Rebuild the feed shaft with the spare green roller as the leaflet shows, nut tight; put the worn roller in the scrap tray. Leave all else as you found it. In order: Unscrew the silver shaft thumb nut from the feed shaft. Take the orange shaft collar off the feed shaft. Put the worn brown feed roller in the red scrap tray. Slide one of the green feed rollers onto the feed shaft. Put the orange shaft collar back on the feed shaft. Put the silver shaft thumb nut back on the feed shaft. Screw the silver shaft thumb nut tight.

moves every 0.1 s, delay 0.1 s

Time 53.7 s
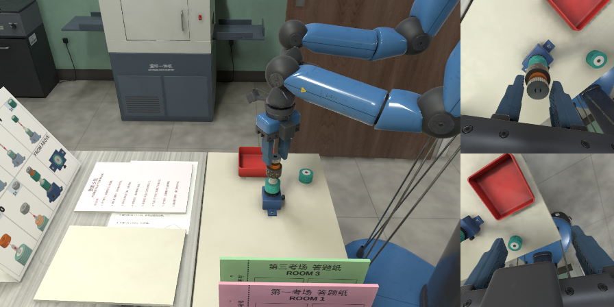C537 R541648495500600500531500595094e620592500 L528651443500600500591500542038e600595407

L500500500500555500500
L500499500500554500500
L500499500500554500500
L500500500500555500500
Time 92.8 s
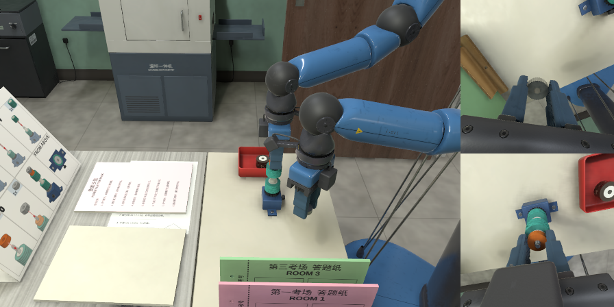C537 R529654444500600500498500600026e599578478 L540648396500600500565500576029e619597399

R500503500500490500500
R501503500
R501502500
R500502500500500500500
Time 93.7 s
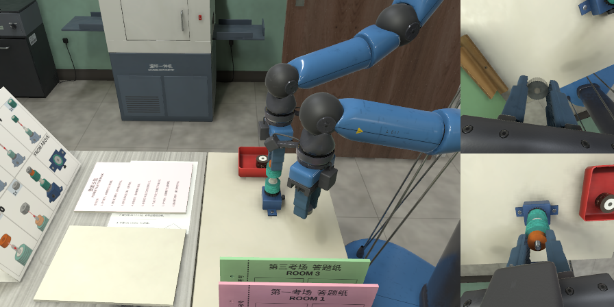C537 R529655444500600500489500599026e599578477 L540648396500600500565500576029e619597399

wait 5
R500500500500500500515
hold
hold
hold
hold
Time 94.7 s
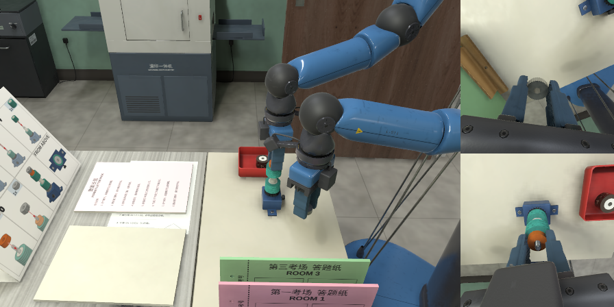C537 R529655444500600500489500599038e599578477 L540648396500600500565500576029e619597399

hold
hold
hold
R501490500
R501482503500500500540 L500499502
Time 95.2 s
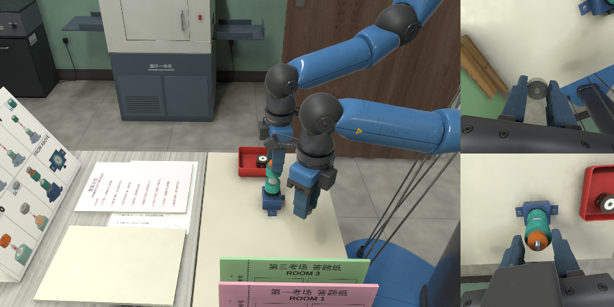C537 R529655444500600500489500599041e599578477 L540648396500600500565500576029e619597399

R504481514500500500540 L498498511
R507484526500500500540 L495498522
R509490538500500500540 L492497535
R510497547500500500540 L490497545
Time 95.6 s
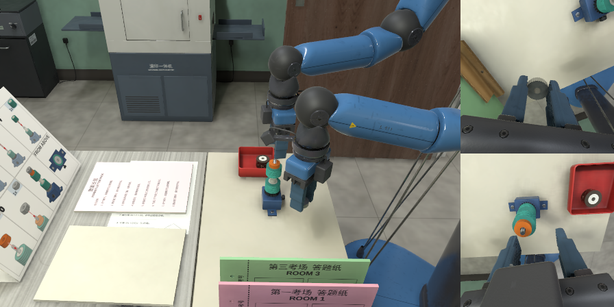C537 R531647451500600500489500599060e603582482 L538647403500600500565500576029e618597399

R512500551500500500527 L488497550
R512501550 L487496551
R511501549 L488496552
R511500548 L489498550
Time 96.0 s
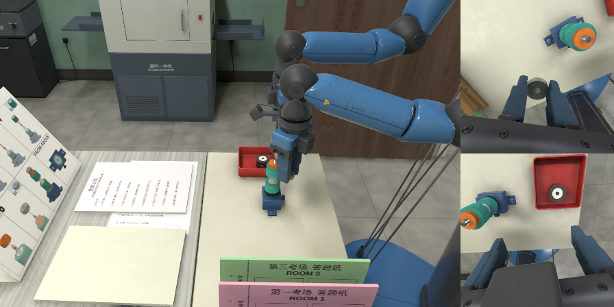C537 R536647476499600500489500599094e615590494 L532646428500600499565501576029e607596402

R511500545 L490499543
R510501539 L492500534
R507503528 L495503521
R504504517 L497507510
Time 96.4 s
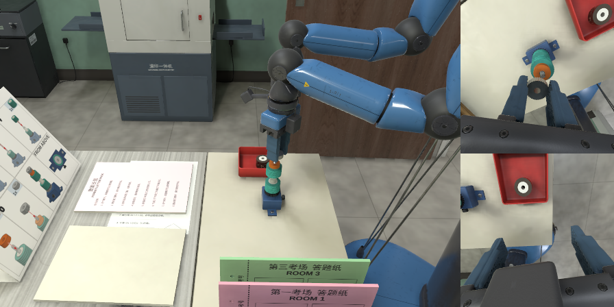C537 R540647493499600500489500599094e620592499 L529647443500600500565500576029e600595407

R502503507 L499505503
L500501500
R500500500
hold
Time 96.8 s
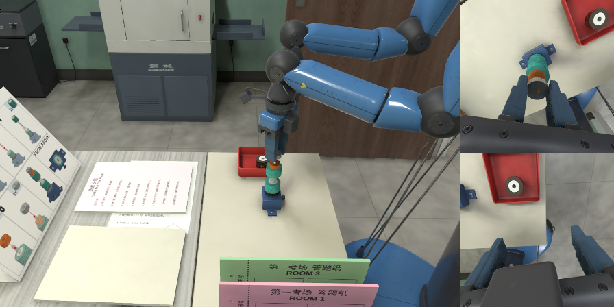C537 R541648495499600500489500599094e621592500 L529648443500600500565500576029e600595407

L500500500
L500502500
L500504500
L500505500
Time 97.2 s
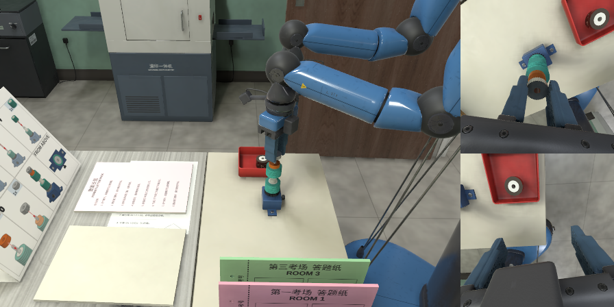C537 R541648495499600500489500599094e621592500 L528649444500600500565500576029e600595407

L500505500
L500505500
L501504500
L500503500
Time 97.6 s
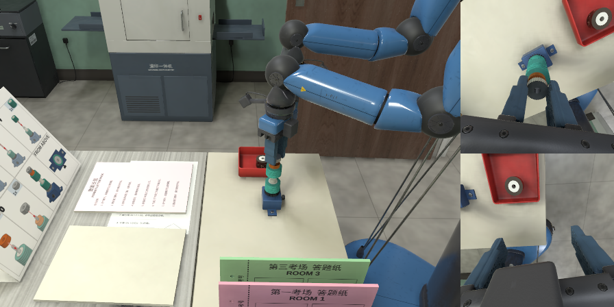C537 R541648495499600500489500599094e621592500 L529651444500600500565500576029e600595407

hold
L500500500
hold
hold
hold
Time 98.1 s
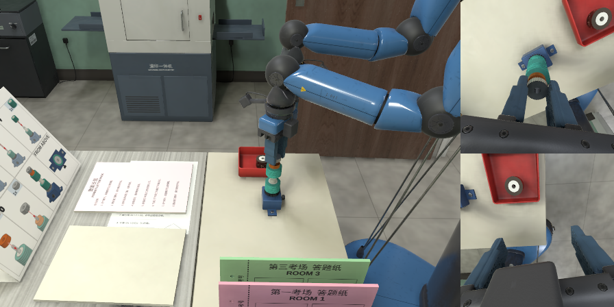C537 R541648495500600500489500599094e621592500 L529651444500600500565500576029e600595407

hold
hold
L500500500500523500500
L500500500500546500500
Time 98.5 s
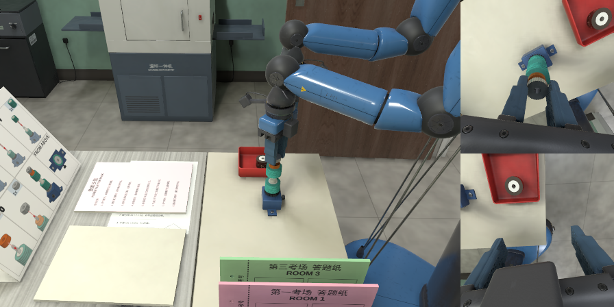C537 R541648495499600500489500599094e621592500 L529651444500600500568500573029e600595407

L500500500500554500500
L500500500500554500500
L500500500500554500500
L500500500500554500500
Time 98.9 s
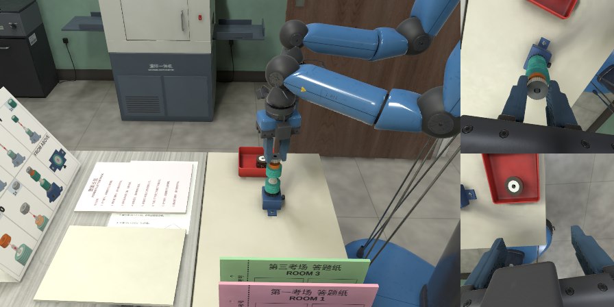C537 R541648495499600500489500599094e621592500 L529651444500600500600500501029e600595407

L500500500500555500500
L500500500500555500500
L500500500500555500500
L500500500500555500500
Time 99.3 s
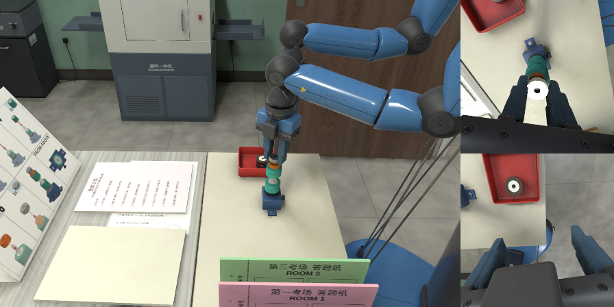C537 R541648495499600500489500599094e621592500 L529651444500600500568500427029e600595407

L500500500500554500500
L500500500500554500500
L500500500500555500500
L500500500500555500500
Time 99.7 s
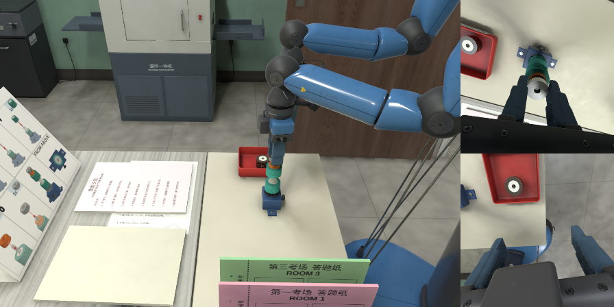C537 R541648495499600500489500599094e621592500 L529651444500600500502500400029e600595407

L500500500500554500500
L500500500500554500500
L500500500500555500500
L500500501500555500500
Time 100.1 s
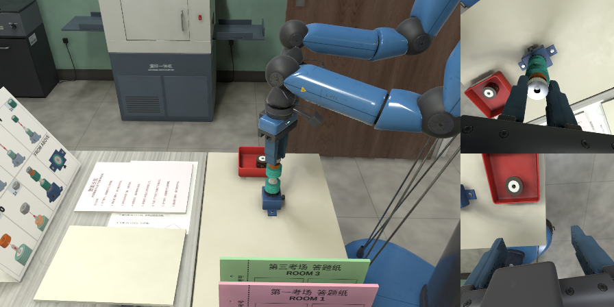C537 R541648495499600500489500599094e621592500 L529651443500600500421500439029e600595407

L500500501500554500500
L500500501500554500500
L500500501500555500500
L500500501500555500500
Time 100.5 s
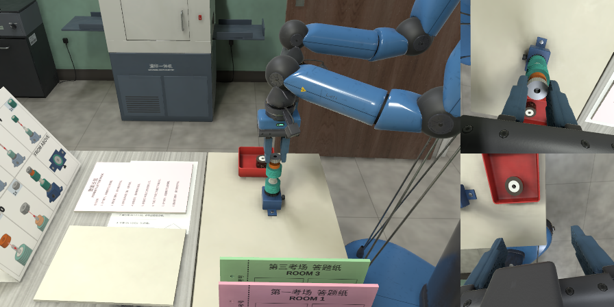C537 R541648495499600500489500599094e621592500 L529651443500600500401500517029e600595407

L500500500500555500500
L500500500500555500500
L500500500500554500500
L500500501500554500500
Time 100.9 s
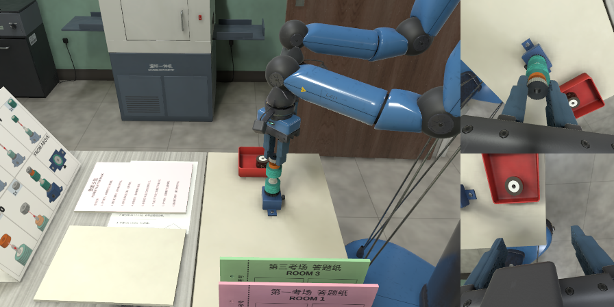C537 R541648495499600500489500599094e621592500 L529651443500600500438500578029e600595407

L500500501500555500500
L500500500500551500500
L500500500500531500500
L500500500500511500500
